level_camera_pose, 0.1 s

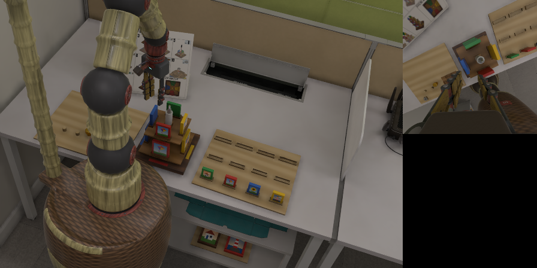R -62 1161 1258, 1 100 0, 76 -1 -65, 43. Base. Camera 1454, 7 73 68, 100 -9 0
R484790565501600500576499435043 B500500500

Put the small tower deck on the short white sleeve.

R470800564500600499584500446043
